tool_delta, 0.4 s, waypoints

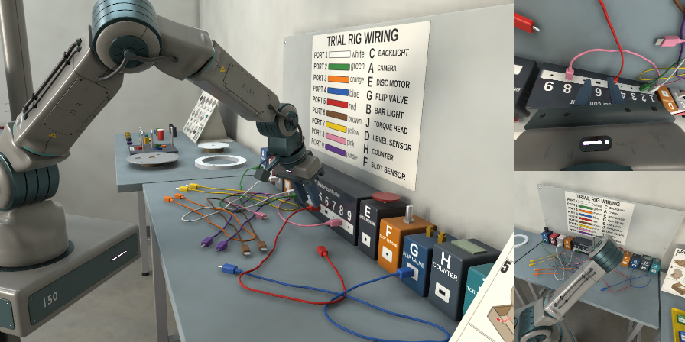R 123 309 982, 36 87 34, -68 0 73, 30. Base. Camera 1237, 0 24 97, 100 0 0

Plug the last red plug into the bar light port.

R533444482470499449500 B500500500
